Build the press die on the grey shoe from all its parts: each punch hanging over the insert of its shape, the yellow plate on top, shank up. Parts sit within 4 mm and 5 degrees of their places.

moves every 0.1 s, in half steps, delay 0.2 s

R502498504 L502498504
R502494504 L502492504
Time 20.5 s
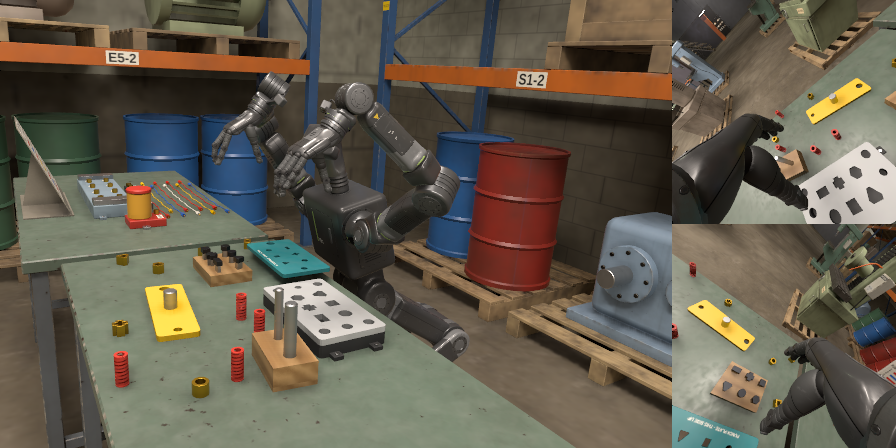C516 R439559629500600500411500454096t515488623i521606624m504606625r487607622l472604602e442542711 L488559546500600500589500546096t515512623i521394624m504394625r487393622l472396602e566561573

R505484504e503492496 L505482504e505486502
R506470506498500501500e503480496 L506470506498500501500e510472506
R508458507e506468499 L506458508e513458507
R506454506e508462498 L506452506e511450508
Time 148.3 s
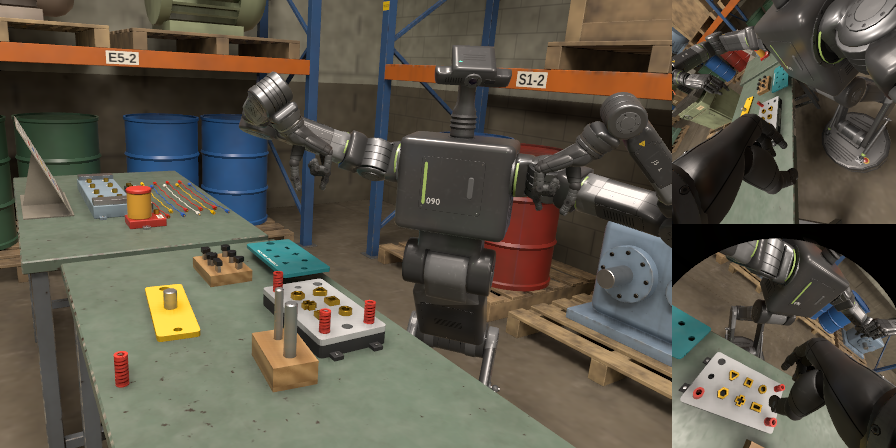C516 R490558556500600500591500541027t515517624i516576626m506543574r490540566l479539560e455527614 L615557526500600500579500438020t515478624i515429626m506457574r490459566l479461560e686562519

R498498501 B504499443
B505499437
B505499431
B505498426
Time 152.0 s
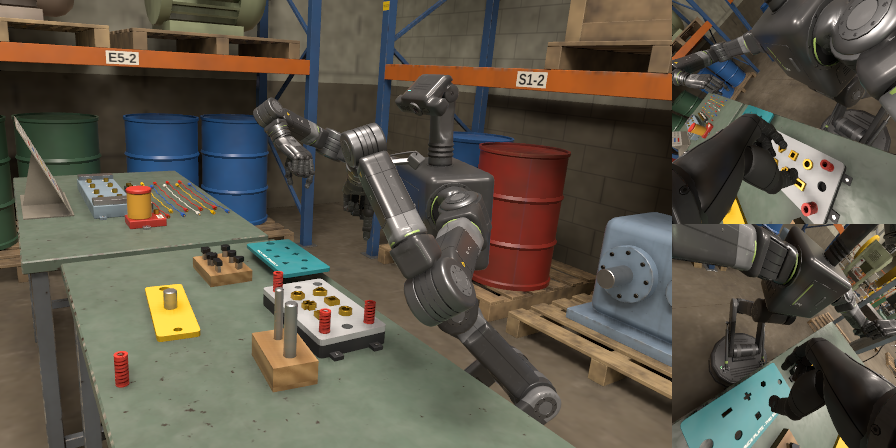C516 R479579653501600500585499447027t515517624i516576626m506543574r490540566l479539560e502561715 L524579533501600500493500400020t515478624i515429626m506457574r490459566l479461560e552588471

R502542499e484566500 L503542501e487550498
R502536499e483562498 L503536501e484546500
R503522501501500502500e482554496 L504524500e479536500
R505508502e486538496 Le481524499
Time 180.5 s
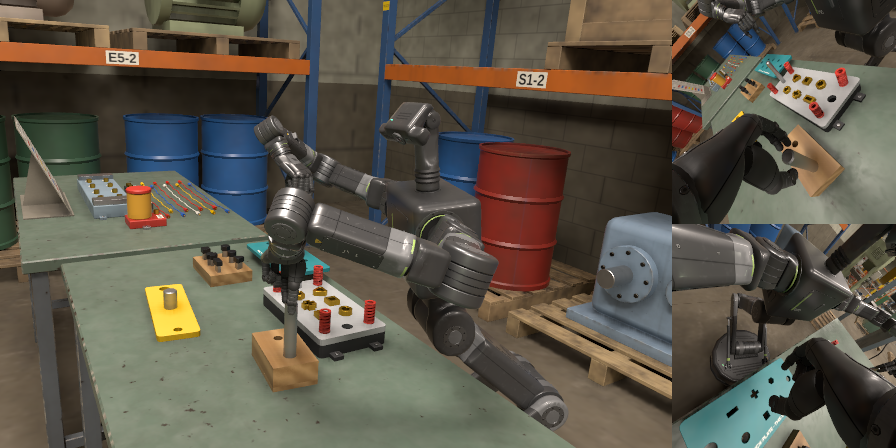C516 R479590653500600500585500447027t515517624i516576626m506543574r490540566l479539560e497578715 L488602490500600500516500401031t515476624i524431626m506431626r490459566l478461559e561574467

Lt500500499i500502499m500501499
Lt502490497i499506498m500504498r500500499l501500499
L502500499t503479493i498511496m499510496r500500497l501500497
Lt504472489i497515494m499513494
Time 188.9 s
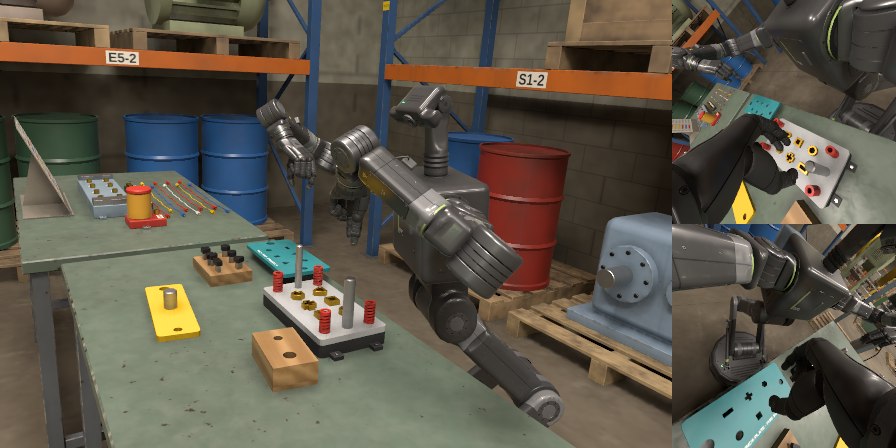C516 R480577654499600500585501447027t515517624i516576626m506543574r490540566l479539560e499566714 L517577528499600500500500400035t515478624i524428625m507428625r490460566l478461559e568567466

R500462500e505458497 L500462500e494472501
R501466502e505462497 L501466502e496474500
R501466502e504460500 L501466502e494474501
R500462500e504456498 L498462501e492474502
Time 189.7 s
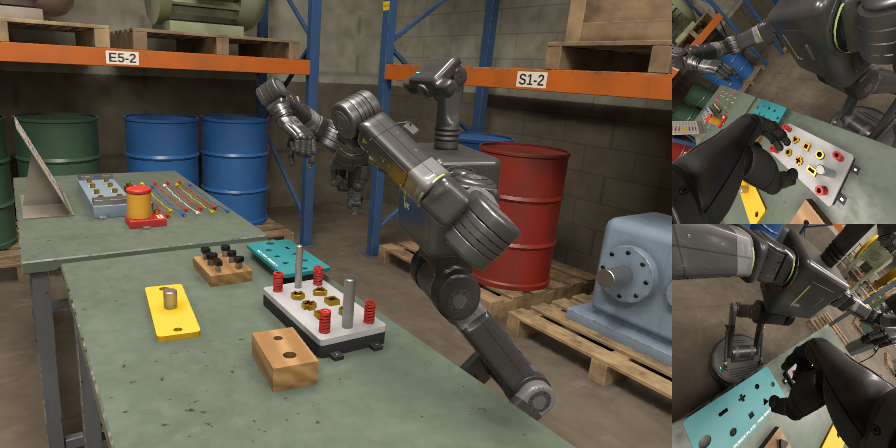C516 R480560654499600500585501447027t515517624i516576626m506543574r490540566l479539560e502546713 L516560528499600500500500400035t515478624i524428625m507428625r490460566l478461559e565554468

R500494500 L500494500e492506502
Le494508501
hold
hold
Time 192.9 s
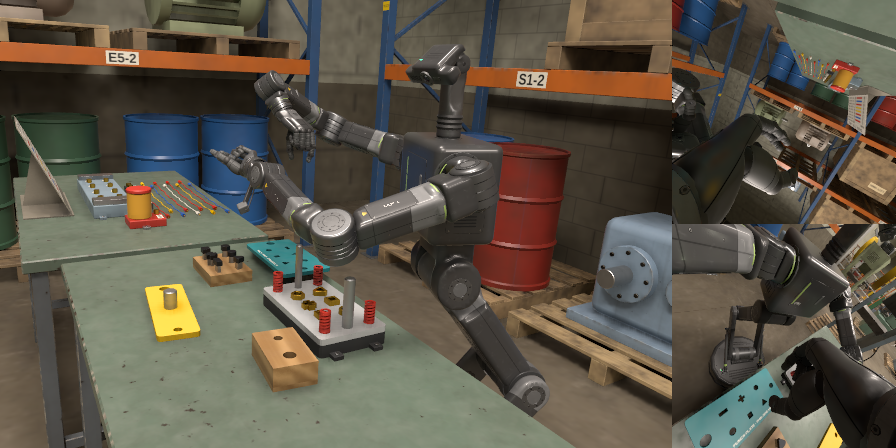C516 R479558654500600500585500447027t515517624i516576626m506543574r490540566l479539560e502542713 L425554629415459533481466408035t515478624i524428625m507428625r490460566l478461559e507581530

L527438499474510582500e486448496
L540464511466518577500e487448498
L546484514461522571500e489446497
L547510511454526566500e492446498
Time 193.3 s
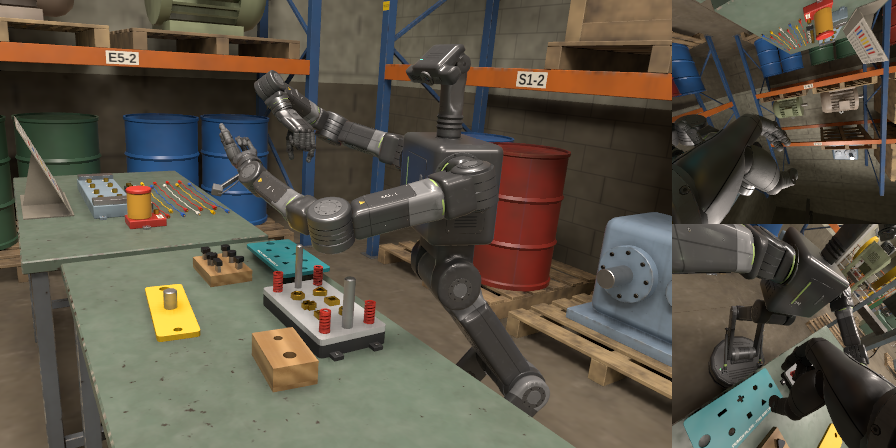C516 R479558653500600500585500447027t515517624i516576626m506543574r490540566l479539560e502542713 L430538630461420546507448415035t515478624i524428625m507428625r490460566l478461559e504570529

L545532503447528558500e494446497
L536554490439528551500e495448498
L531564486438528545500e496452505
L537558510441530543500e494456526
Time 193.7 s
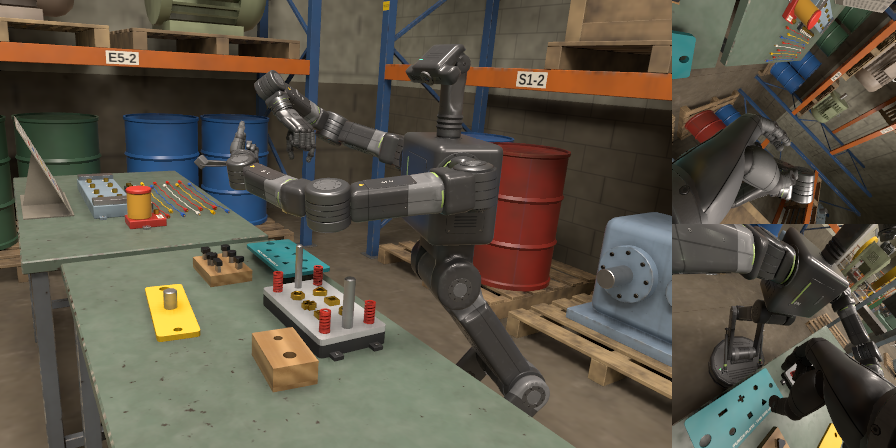C516 R479558654500600500585500447027t515517624i516576626m506543574r490540566l479539560e502542713 L440541633503430572520430431035t515478624i524428625m506428625r490460566l478461559e503561528

L546548539447532542500e489468551
L543542547452532542500e490476562
L535542536454528536500e493476558
L528544523453524534500e496476552
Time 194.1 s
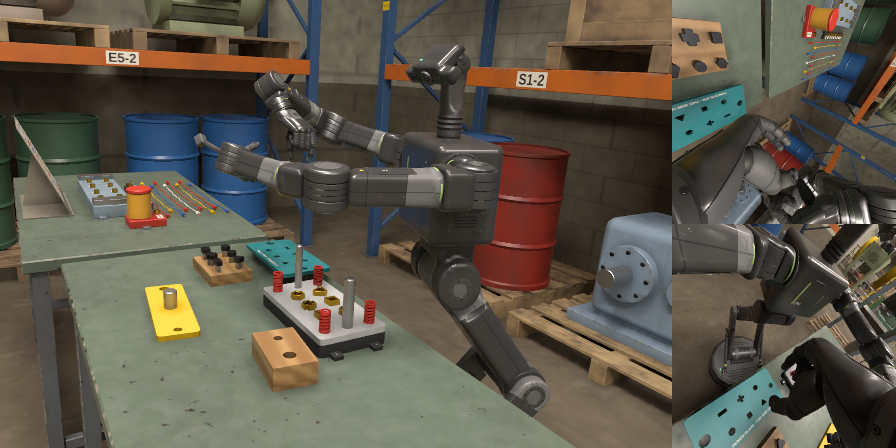C516 R479558654500600500585500447027t515517624i516576626m506543574r490540566l479539560e502542713 L450557637540477588535415461035t515478624i524428625m506428625r490460566l478461559e501552536

L522542511455522531500e496478552
L514536504458518527500e498480551
L509532500460516523500e500480550
L505528497461512521500e500482547
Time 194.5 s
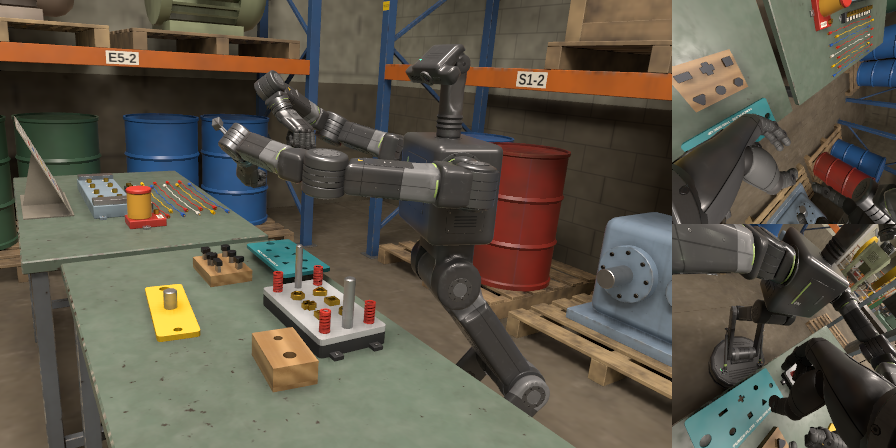C516 R479558654500600500585500447027t515517624i516576626m506543574r490540566l479539560e502542713 L455567642555513582549415480035t515478624i524428625m507428625r490460566l478461559e500548544

L503524494465510519500e500486543
L500518491468508517500e504490537
L501514488471506513500e503488535
L501512488476504511500e505490527
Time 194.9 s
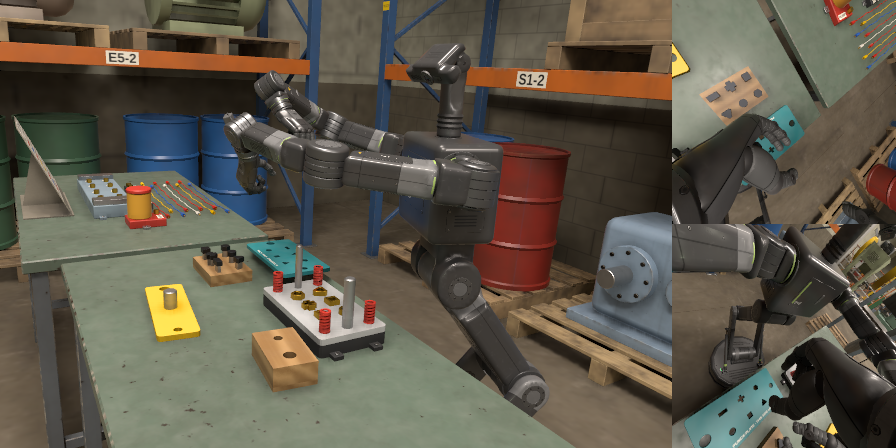C516 R479558654500600500585500447027t515517624i516576626m506543574r490540566l479539560e502542713 L456575641559546567562421500035t515478624i524428625m507428625r490460566l478461559e501544554

L500506491481504510500e503492523
L500502491484504508500e502494524
L501502493488502504500
L502500495493500504500
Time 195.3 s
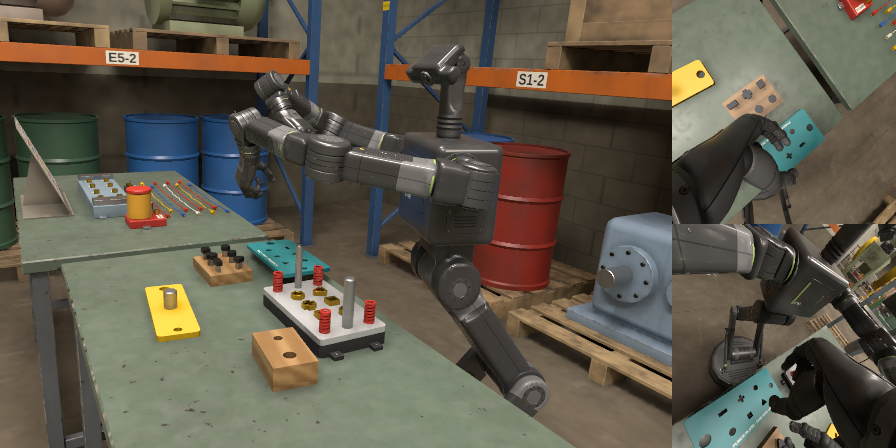C516 R479558654500600500585500447027t515517624i516576626m506543574r490540566l479539560e502542713 L455578638556559557567427510035t515478624i524428625m507428625r490460566l478461559e501543558

hold
hold
hold
hold
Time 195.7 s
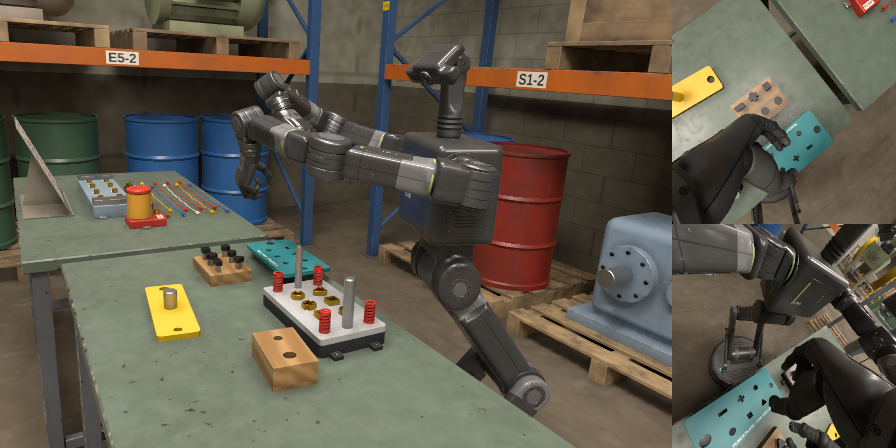C516 R479558654500600500585500447027t515517624i516576626m506543574r490540566l479539560e502542713 L454579637555564553569429514035t515478624i524428625m507428625r490460566l478461559e501542559

hold
hold
L507496496
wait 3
Lt501500500i500499500
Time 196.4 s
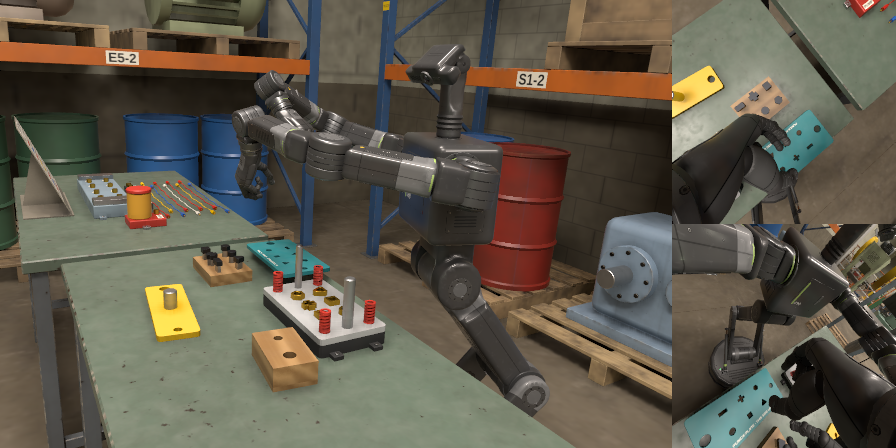C516 R479558654500600500585500447027t515517624i516576626m506543574r490540566l479539560e502542713 L455579637555564553569429514035t515478624i524428625m507428625r490460566l478461559e501542558

Lt509494501i502486501m500493502r500500502
Lt537478495i505461495m500472504r499500518l501503507
Lt551458480i509441480m500440493r495472549l495489534
Lt541443463i508447472m499428474r489421546l481451544
Lt518454467i505468477m499446470r488395507l471418516
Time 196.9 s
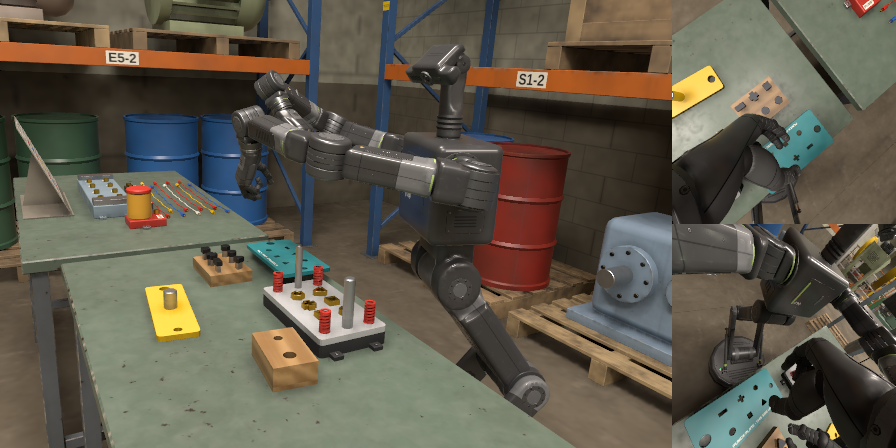C516 R479558654500600500585500447027t515517624i516576626m506543574r490540566l479539560e502542713 L455579637555564553569429514042t528472625i526411626m507419628r490461571l479462561e501542558

Lt503473479i503484483r491419478l475430492
Lt499492494m500491490r497468479l490463480
Lt498497499r499491490l498488487
Lt499498499i500498497l500495494
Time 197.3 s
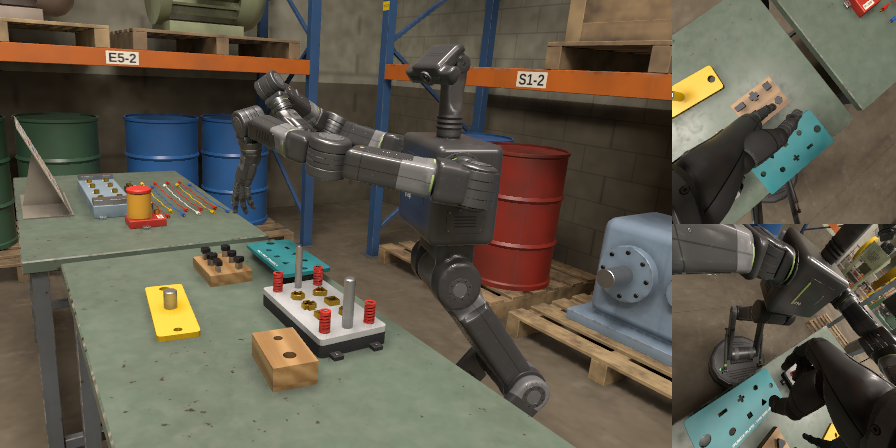C516 R479558654500600500585500447027t515517624i516576626m506543574r490540566l479539560e502542713 L455579637555564553569429514049t570414588i534356596m506345600r477356599l451383590e501542558

Rt501501500
Rt510506501i500514499m500500509r500500502 Lt500499499
Rt537524495i505538493m499512534r500500518l501498506
Rt551545480i510557479m498557551r496528549l495511534
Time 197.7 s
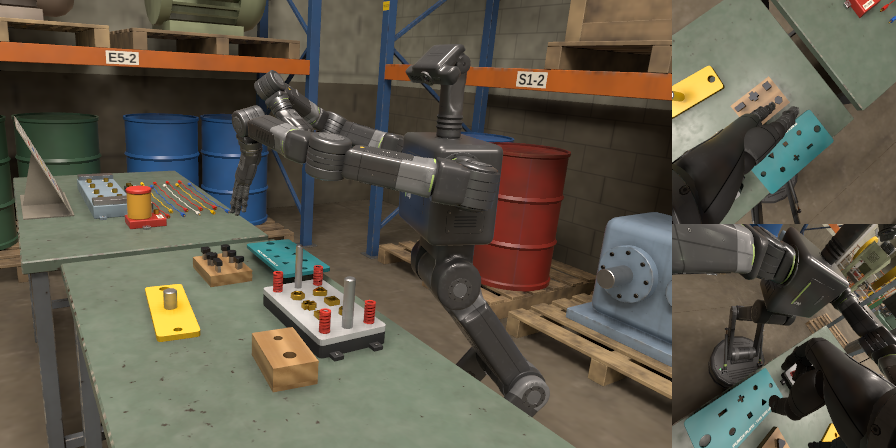C516 R479558654500600500585500447027t515518624i516577626m506543574r490540566l479539560e502542713 L455579637555564553569429514048t569412587i534356597m506342597r477352594l450376582e501542558

Rt539562463i516552471m500607518r489579546l482549543
Rt517551466i512529479m501596492r487605507l470582516
Rt501529479i509514485m501556473r491581478
Rt500508493m501517484r497533479
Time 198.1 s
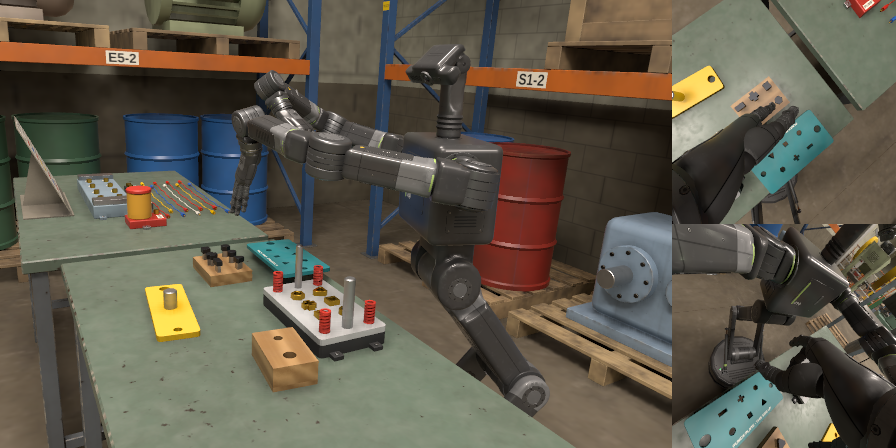C516 R479558654500600500585500447041t567559608i525632608m504599627r486567616l474550594e502542713 L455579637555564553569429514048t569412586i534357597m506342597r477352593l450376582e501542558

Rt498501500m500506492r500509490l498512487
Rt500500499m500503496
R504502498501496502500t500501499i500497504m500496505r500499501l502498503 L504504500i500501500m500504505r501503504l501502503
R504522495506484508500i499491510m500489512r501493507l503491510e498492496 L510528502i499505506m500509511r501508510l502507508e497508495
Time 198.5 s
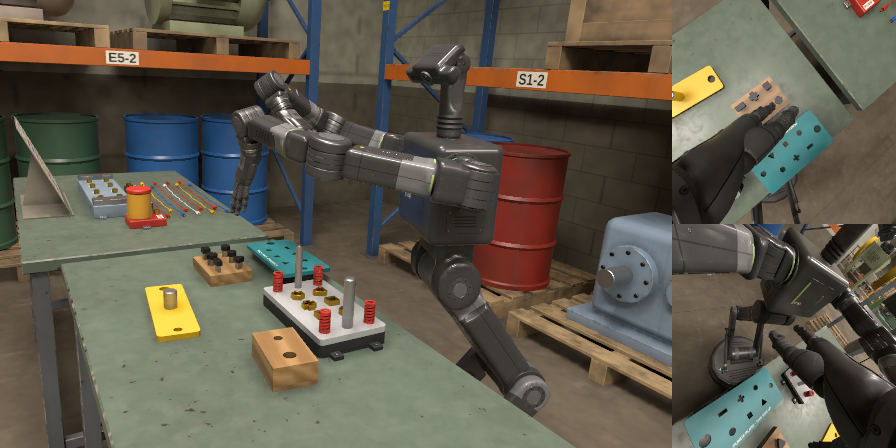C516 R479558654500600500585500447049t569587587i534646594m506656599r477646596l450620586e502542713 L455579637555564553569429514048t569412586i534357597m506342597r477352593l450376582e501542558

R505542493512470514500i499489512m500486515r501490510e497488495 L516556505i499508508m500512513r502511512l502509510e496518488
R504556491516458517500i499489510m500486513l502492507e493492490 L522580507i499507506m500511511r501510510l502508508e493534488
R504564491518452520500i498485511m500484512r501494504l503489508e488500486 L523596508i499509507m500511509r501510508l503511509
R505568493518452520500i499495504m500495504r501495503l501496503e492494489 L523596508i499508506m500510507r501509507l502507506
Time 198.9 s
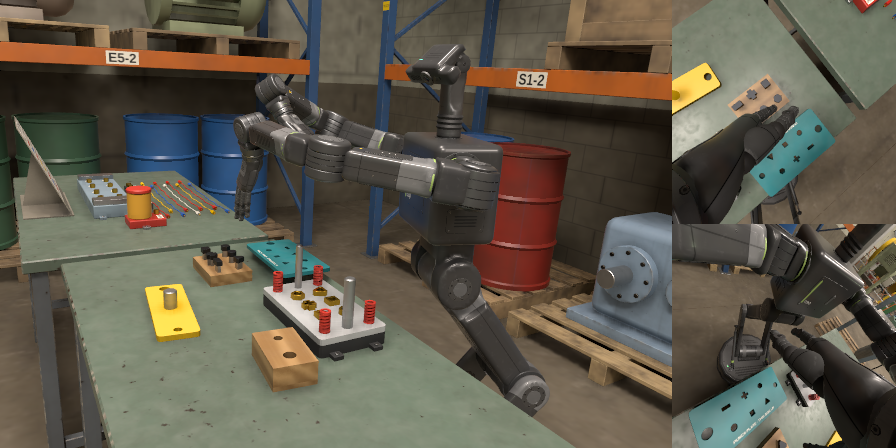C516 R479563654495600504590506457040t569588586i533638602m506647609r478638606l453615592e502541712 L456585638555564553569429514041t569412586i533362603m506351607r478359602l452382589e501544557

R508568494516452521500i499492505m500493504r501494503l502494504e499482494 L520588508t499499500i500503502m500502501r500502501l501502501
R509566495512452523500i500499501m500501499r499504496l499500500e503478496 L512570505500500500500t497498499i499506504m500507505r501507504l501504503
R507566496511450524500t499501500i499496502m500497501r499508492l500498501e502486499 L507550501i498510506m500513508r501511506l502507504
R506568494509450525500t497502499i499494504m500493504r499505495l501496502e503486501 L504524498m500512507r501511507e502522504
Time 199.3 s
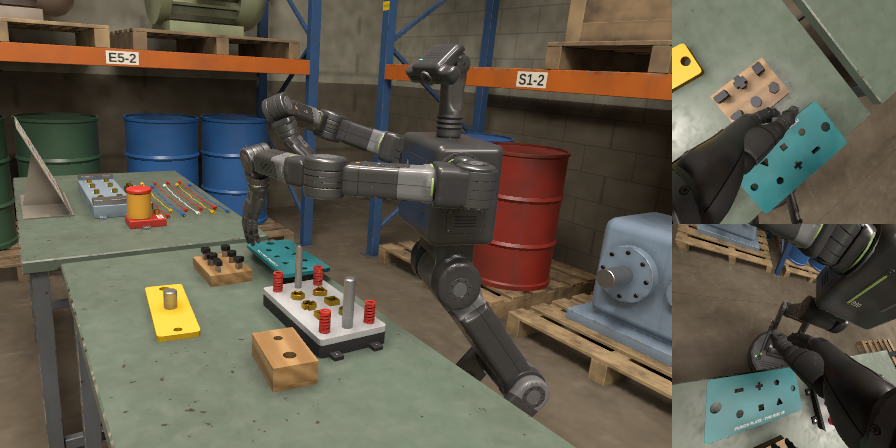C516 R479577652477597512597524493028t569588586i532627611m506635619r480626615l455608598e500539710 L460605640555564553569429513030t569412586i532371610m506363616r479370611l455391597e500554554

R506568494507452526500t496503499i499491505m500489506r500499499l502494504e504494503 Lt496497499i499509505m500509504r501511506l501505503
R507568496505454527500t496502499i499491505m500489506r500498500l502494504 Lt503502501i501498499m500496498r500498499l499499499
R506568499503452526500t495503499i499493503m500491504r500501498l502494503 Li501496498
R506574499503452526500i499494502m500493503r499504496l501497501
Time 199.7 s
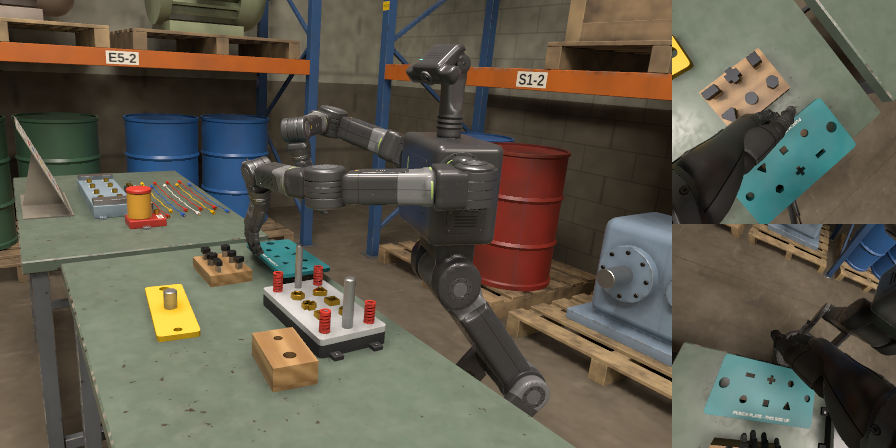C516 R479592652456590506587540529019t566590586i531620616m506627623r480627614l456603601e500537709 L461612640556564553569429513017t565410585i530382616m506375624r480382618l457398601e500559555

R504574500502458524500t505497502i501508496m500510495r500501498l499505497
R505568497500472516500r500501498 Ll500499500
R504554498499486507500r500501498
R504528498r500503497
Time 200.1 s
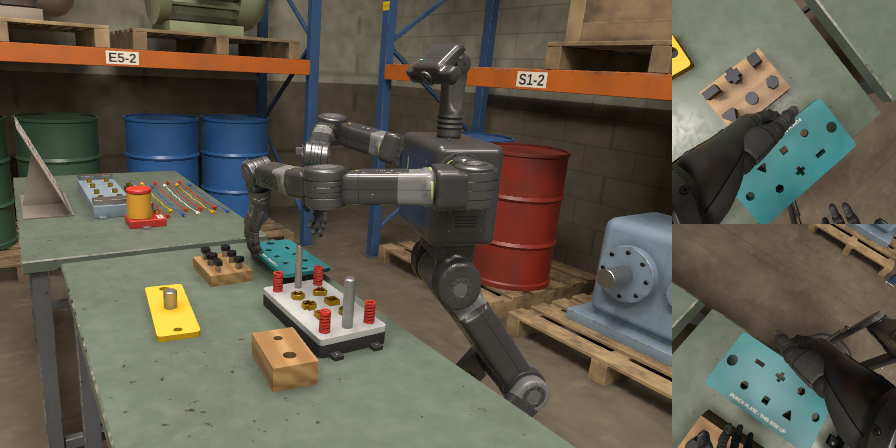C516 R479610651440579489561555558015t566590586i530617617m506624624r480624617l457601602e501545712 L461612640556564553569429513023t568412586i531378614m506369621r480377615l455396600e500559555

Rr500503497
Rr500503497
R502498499r499503497
R501502497r499504496 L504502500
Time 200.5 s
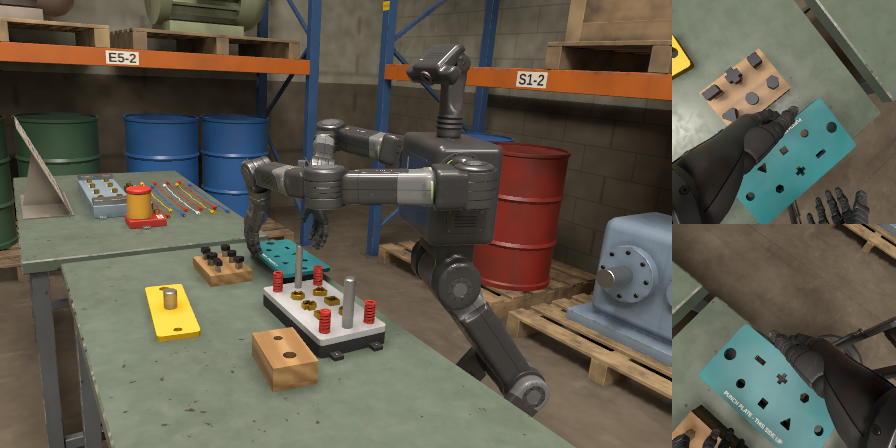C516 R479615651439578486558556560023t569588587i531622614m506631621r480622618l456604600e501548712 L461612640556564553569429513023t569412586i531378614m506369621r480377615l456396600e500559555

R499518498r499504496 L504518500
R496536497r500504496e494510492 L505536502
R495544496r500504496 L506542503
R494538494r500504496 L511538503
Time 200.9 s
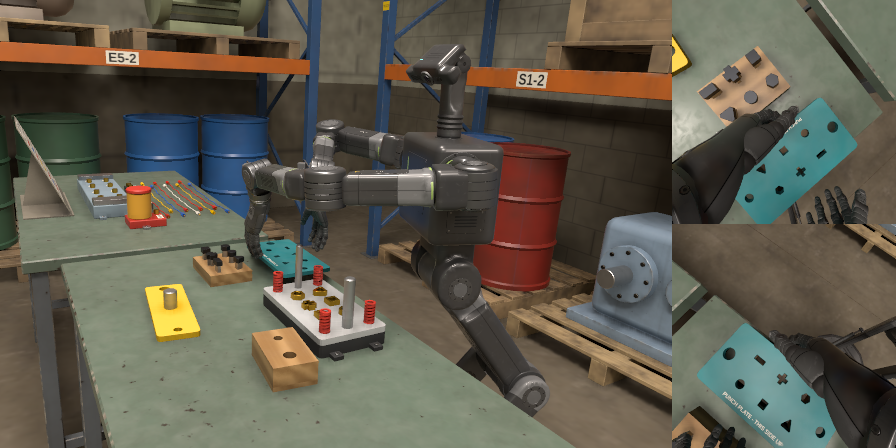C516 R478619651439578487558556559023t569588587i531622614m506631621r480622618l456604600e500549711 L461616641556564553569429513023t569412586i531378614m506369621r480377615l456396600e501561555

R491524491r499503496 L517526507
R484512488 L521512509
R484502486 L524502510502500499500
R482498487499500503500r500499500 L522500511
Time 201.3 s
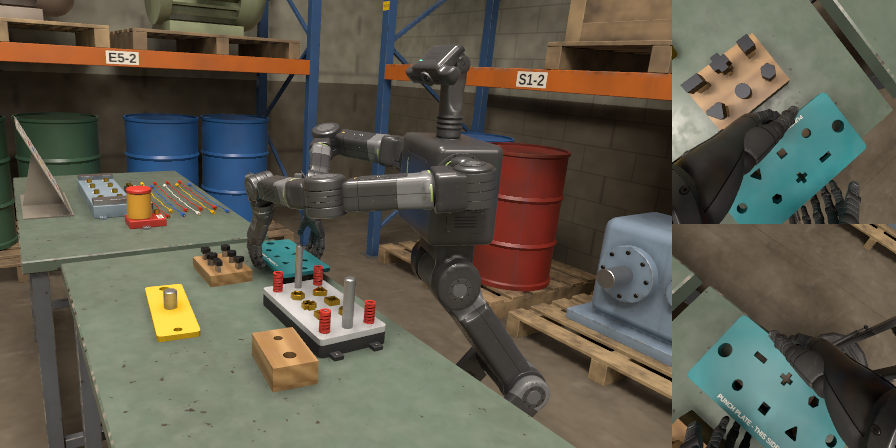C516 R476626649439578487558556559023t569588587i531622614m506631621r480624615l456604600e498552709 L464622642556564553569429513023t569412586i531378614m506369621r480377615l456396600e501564556

R483496489497500504500 L523500513503500496500
R481494490497500506500 L526500515504502495500l500502501
R480494488i500494503l500495503 L530500518505502493500i499505503l501505502
R480494488496502509500i500491505l500492505 L531502520504502491500i499508504l501507504
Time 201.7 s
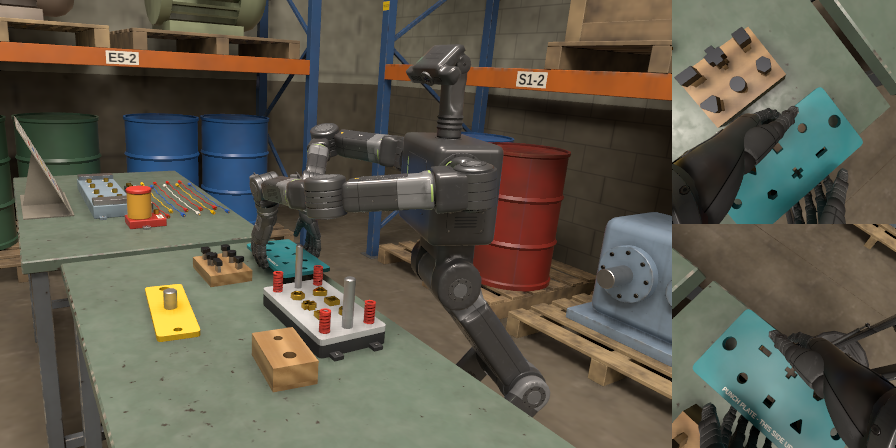C516 R473626648439578486558556559027t569588587i531629610m506631621r480623615l456610596e497552708 L466622644555564554569429513026t569412586i531372611m506369621r480377615l455391597e501564555

R480494488i500489507l501490506 L532502521506504490500i500510506m500501500l501509505
R480494488494502510500i500487508r501498501l501488507 L532504521i500512507l501511507
R481494490i500485509m500498501l501486508 L532504521508502489500i500514508l502513508
Ri500483510m500497501r501497502l501484509 Li499516509m500502501r501503502l502515508
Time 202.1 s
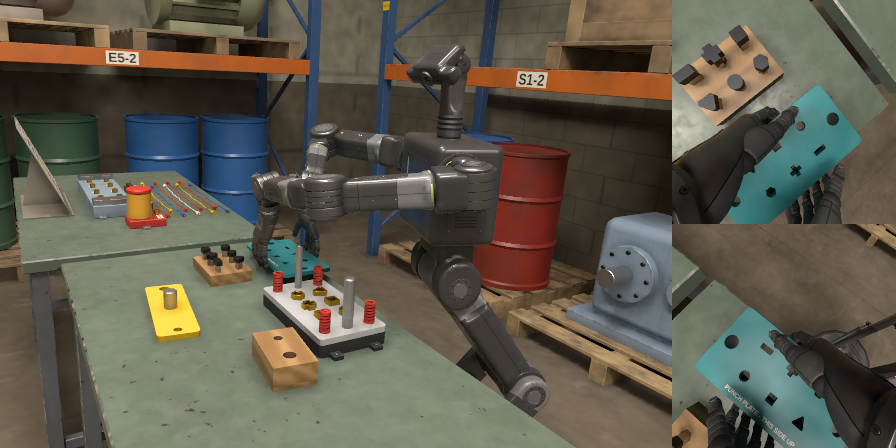C516 R472626647439578486558556559029t569588587i531631609m505633620r480625614l455612595e497552707 L467622644556564553569429513028t569412586i531370609m506368620r480375614l455389595e501564555

Ri500481510r501497502l502482509 L529502521i499517510m500503501l502516509
R483494489i500480511m500497501r501496502l502481510 L529502521i499518511l503518509
R483494489i500478511m500498501l502480510 L531502520i499519511r500503502l503518510
R481494490495502512500i500478511m500500501l503479510 L531502520i499520511l503519510
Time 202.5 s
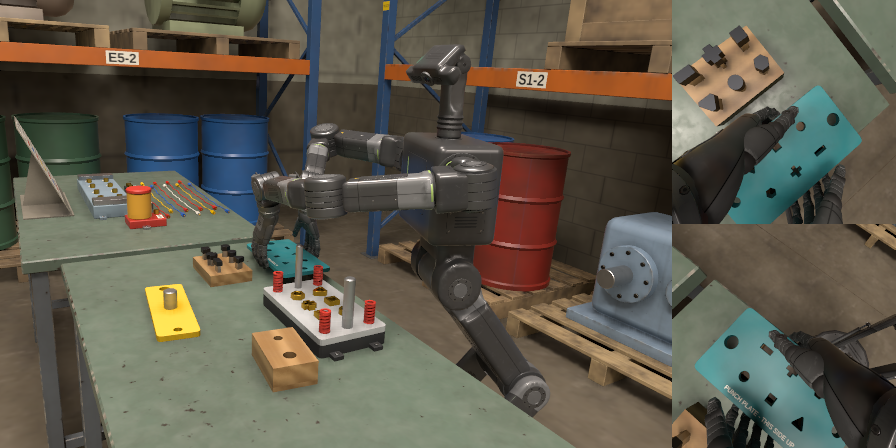C516 R473626648439578486558556559027t569588587i531629610m505631620r480624615l455610596e497552708 L467622644555564553570429513026t569412586i531371610m506370620r480376615l455390596e501564555

Ri500477511m500501500r500499501l503479510 Li499521511m500499500l503519510
R480492488i500476511l503478510 Li499522510l504520509
Ri500476511r500501500l504478510 Li499522510l504520509
Ri500475511l504478509 Li499523510r501500500l504520509
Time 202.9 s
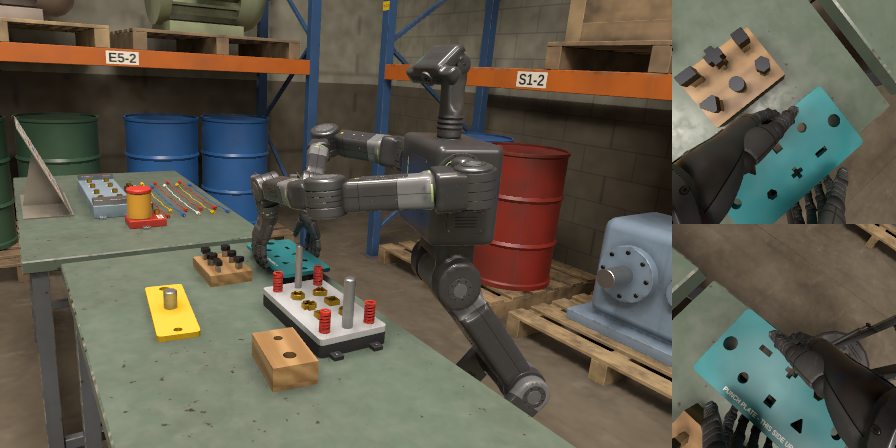C516 R473626648439578486558556559025t569588587i530627611m505630621r480621616l455608597e497552708 L466622644555564553570430513025t569412586i531373612m506370621r480378616l455393598e501564555

R476486485r500502499l504478509 L536494524r500499499l504520508
R477462487495502512500i500475511l504478509 L535468522i499523510r500498499l504521508
R479434486495500512500i501474511l504477509 L534440521508502489500
R482412483494498510500l505477509 L536418517509498491500i499524510l504521508
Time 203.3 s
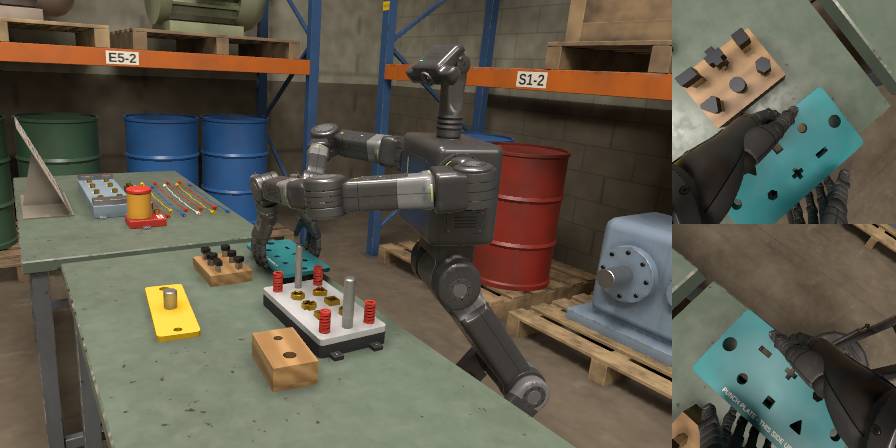C516 R474624648439578486558556560025t569588587i530625613m505630621r480623615l455606599e497551708 L465621643555564553569429513025t569412586i531375612m506369621r480378616l455394599e501563555

R484408479494494510500l505478508 L541414512509494491500i499524510
R484408474497488511500i501475509e505452497 L541414505508488489500i499525510
R485412467496482509500 L542416498508482489500l505521508
R486418462494476510500 L544420488509476491500i499525510
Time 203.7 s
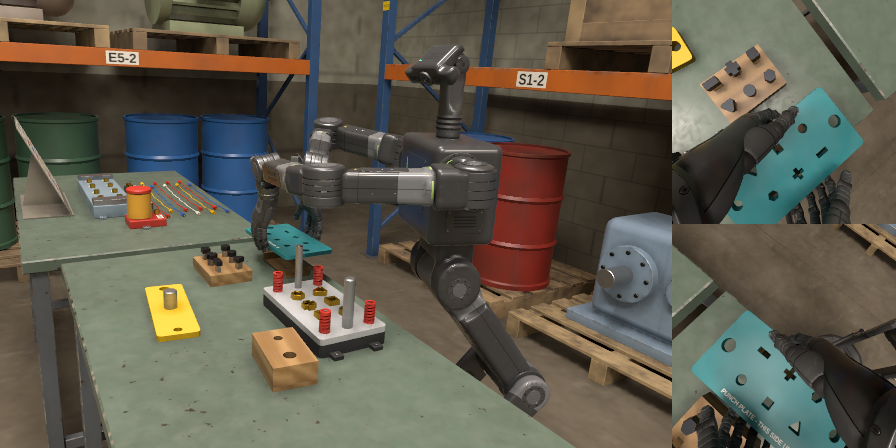C516 R474610647440578483555556562024t569588587i531623614m505630621r480623615l455604600e499546710 L466607642553564556570430515024t569412586i531375613m506369621r480377615l455395599e500557551

R488424456494470510500i500476509l505480507 L545426483509470491500i499526510
R491434453494466510500 L548436479509466491500l505521508
R492442447493464508500 L547446477509464491500
R492454447493464508500l504481507 L545456478509466491500i498526510
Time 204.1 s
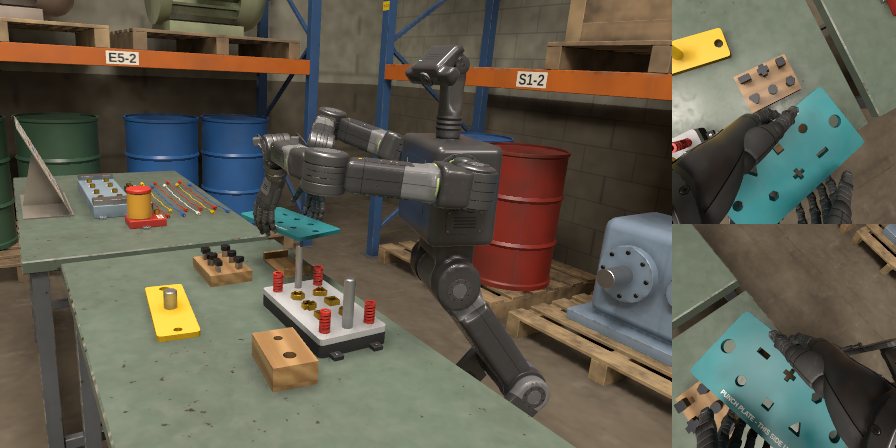C516 R475595642444578472541556572023t569588587i531622614m505630621r480623615l456603600e500538709 L468592634540564566565430529024t569412586i531376613m506369621r480377615l456396600e501547540

R492460447492464506500 L543462479510464493500
R494466446494462506500 L542468480510464493500
R495468444492462506500i500477508 L540470481511464494500e516468466
R498474442492462506500 L540474481509464495500e516468471
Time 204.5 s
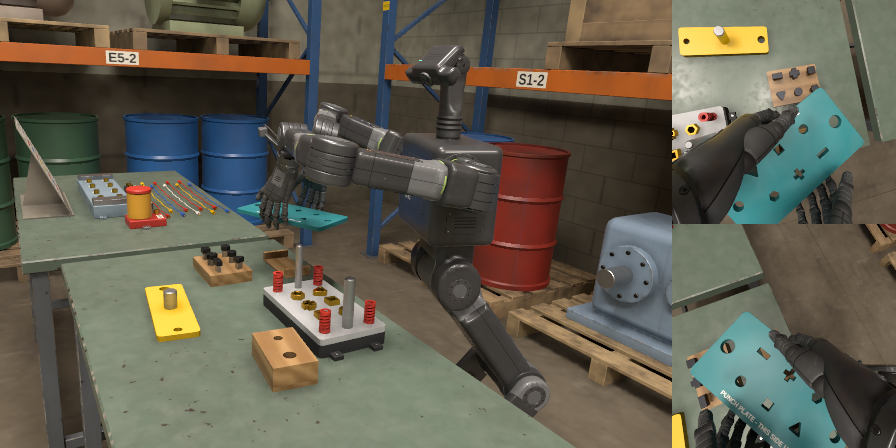C516 R477587634455578456517556581023t569588587i531621615m505630621r480623615l456603600e500534708 L472584624518564575553429547023t569412586i531377614m506369621r480377615l456397600e505538526

R500476441492462506500i500478508l505482507 L538476482509464495500l504518507
R502480440493462504500 L536480483512462496500i498525509
R501482438493462504500 L534482482512462498500
R503484437493462504500l504483506 L532484483511462499500i498525509
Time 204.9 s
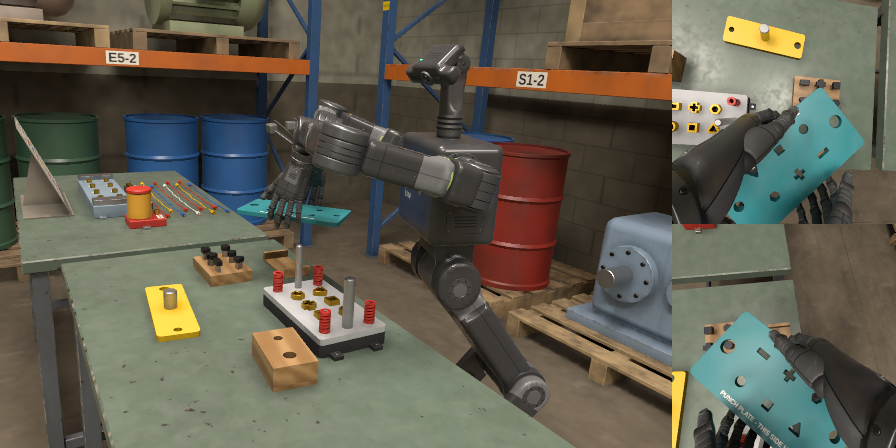C516 R478584626469578446494556583023t569588587i531621615m505630621r480623615l456603600e499532705 L476581615497564577538429560023t569412586i531378614m506369621r480377615l456397601e509531518

R505486438492462502500i499479508e487494480 L527484483511464499500l505517506
R507488437492460502500e487494480 L526486484511464499500
R510490438492460502500i499480508 L524486485512462501500l504516506
R512492437491462500500 L524488485512462501500
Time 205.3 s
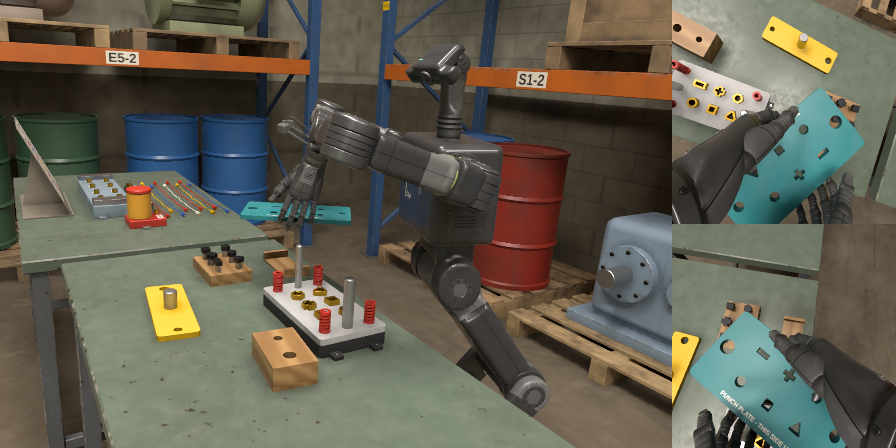C516 R479583617485578439472555578023t569588587i531621615m505630621r480623615l456603600e497531702 L480580606476564573520429568023t569412586i531378614m506370621r480377615l456398601e513526513

R512492437493462499500l503484506 L521488484513462502500i498524509l504515506
R513492436493460499500 L519490485511462503500
R517494434493460499500l504484506 L517490484511460503500i498523509l504514506
R520496435493460499500l504485506 L515490485511460503500
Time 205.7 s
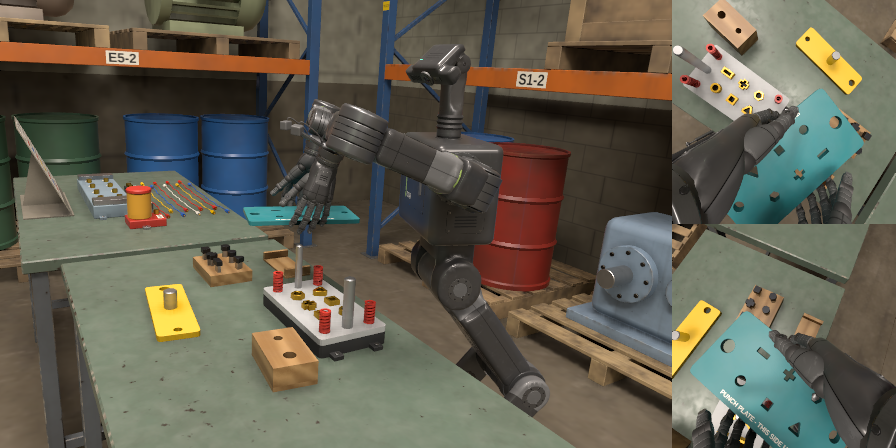C516 R481582610500578437454556569023t569588587i531622614m505630621r480623615l456603600e495532699 L484579599459563566503429570023t569412586i531379615m506370621r480377615l456398601e515523511

R520494435493460499500i500480508 L514490484510460506500
R522494436495460498500 L512490484510462506500e507480505
R525496437495460498500 L509490484510462506500l503515506
R526496438494460497500 L508488485508460507500i497523509
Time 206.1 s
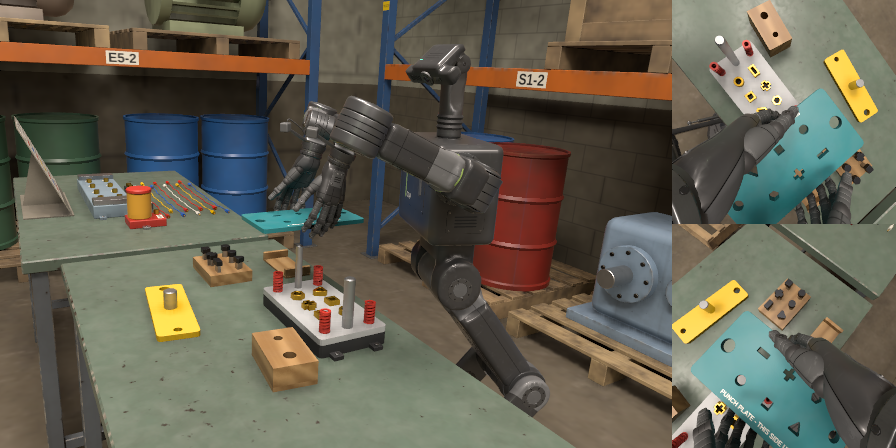C516 R482582599520578441435556551023t569588587i531622614m505630621r480623615l456603600e490533692 L489579590441563550481429567023t569412586i532378614m506370621r480377615l456397600e518519510

R528496437494460497500l503486506 L508490485508460507500l503514506
R531496438495460496500e483502455 L505490484508460507500
R531496440495460496500e484500454 L504490482508460507500l504514505
R533496439495460496500 L501490481507460510500
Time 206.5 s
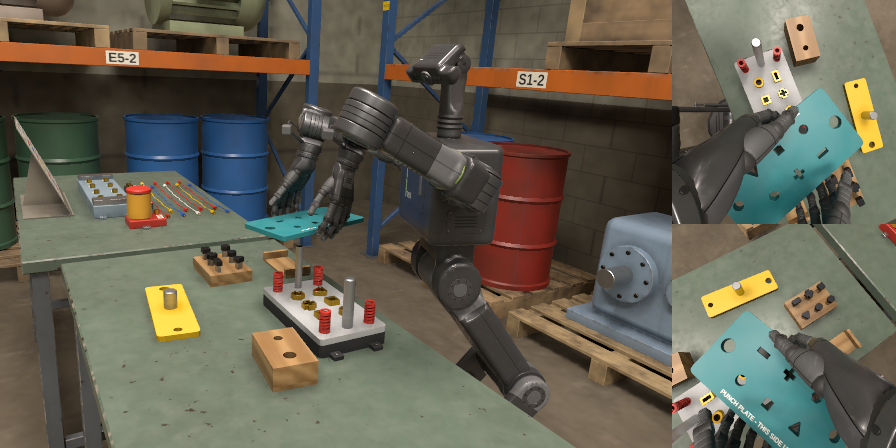C516 R485583590535578448423556532024t569588587i531623614m505630621r480623615l456604600e487535685 L493579583430564532463429560023t569412586i531378614m506370621r480377615l456397600e519516511

R534496441495460496500 L501490481507460510500
R535496443495460496500 L501490481507460510500
R538496443497460495500 L499492480505460509500l503513506
R540496443497458495500i500479508 L498492479505460509500
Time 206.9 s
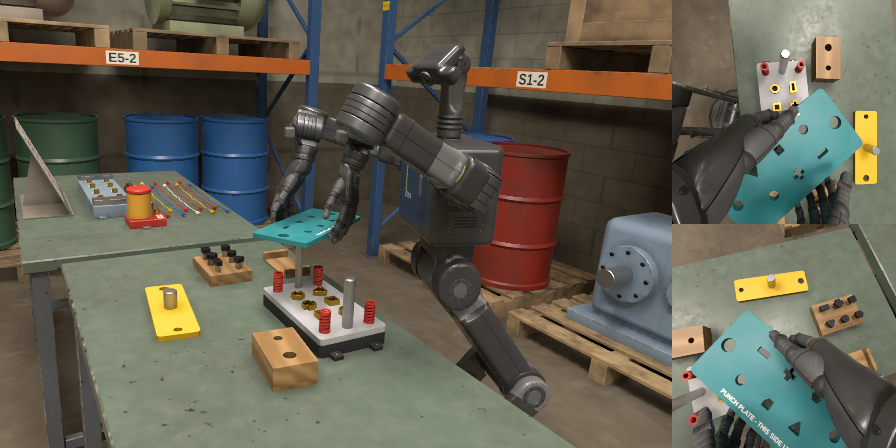C516 R487583580548578460418556510024t569588587i531623614m505630621r480623615l456604600e484536677 L497579576424563512448429547023t569412586i531378614m506370621r480377615l456397600e520514512

R539496445497458495500 L498492479506460511500
R540498447497460495500i500478508 L497492477504460512500
R541498449497460495500l504486506 L497492477503460510500e507488501
R543496450499460494500 L496492475503458510500
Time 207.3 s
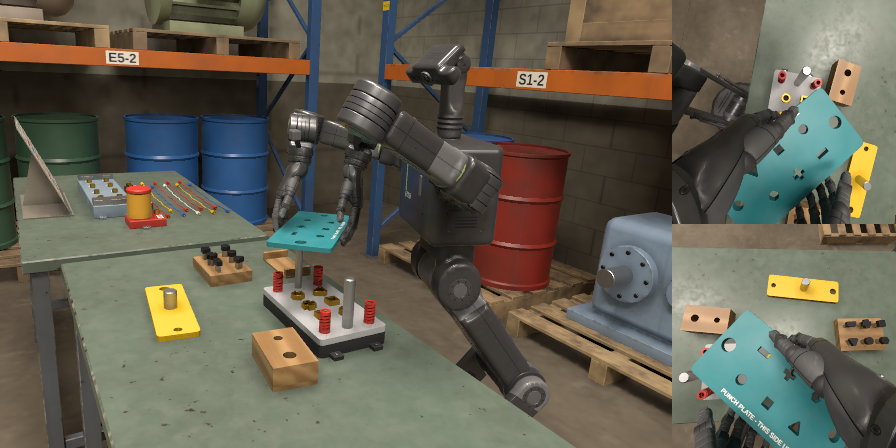C516 R489583572557578473418556489024t569588587i531623614m505630621r480623615l455604600e482537669 L500579570423563493438429533024t569412586i531377614m506370621r480377615l456396600e520513513

R543496452500460496500 L494492476503460510500
R543498452500460496500 L495492473501460511500i498524508
R543498454499460494500 L494492472500460509500
R543498457499460494500 L493492470498460510500
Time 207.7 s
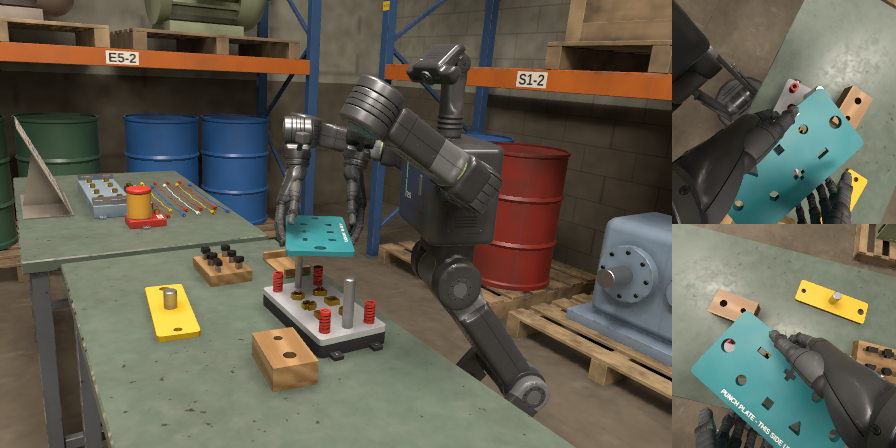C516 R493583562562578492425556465023t569588587i531622614m505630621r480623615l456604600e481539654 L504579563429564470431429512023t569412586i531377614m506370621r480377615l456396600e521511512

R542498459500460496500 L493494470498460510500
R542500464502462495500 L491498471498464510500i498523509
R539506470502468495500 L490504473498468510500
R534520482502478495500i500479509 L489516479497478511500l504512505
